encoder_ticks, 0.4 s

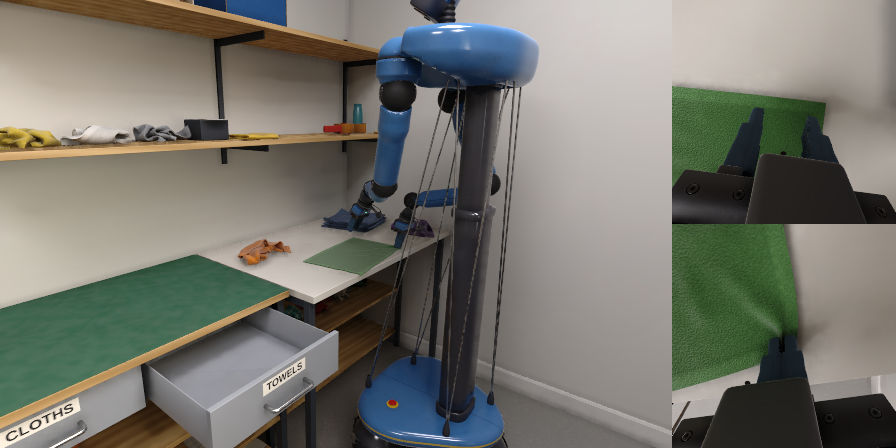R joints -9 -32 111 -3 -63 11, 279 -192 820, 27 0 -96, -1 -100 0, 4. L joints -48 23 62 -21 -69 53, 501 -144 873, 43 3 -90, 0 -100 -3, 42. Torso joints 796. Base. Camera -592 1381 1383, 60 -76 -25, -79 -62 1
1941,1679,3312,2016,1328,2170,4,1497,2311,2748,1804,1259,2654,42,796,0,0,2048

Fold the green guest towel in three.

1943,1680,3309,2016,1329,2168,2,1484,2441,2459,1765,1401,2776,42,796,0,0,2048
